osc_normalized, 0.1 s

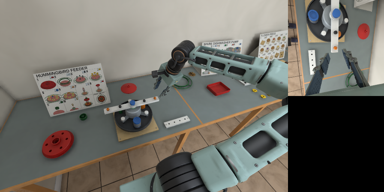R 459 -133 254, 33 10 -94, 90 27 35, 46. Base. Camera -3 110 727, 67 -22 -71, -31 -95 0

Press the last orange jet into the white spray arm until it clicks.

[0.037, 0.011, 0.068, -0.033, 0.108, 0.000, 0.33, 0.000, 0.000, 0.000]
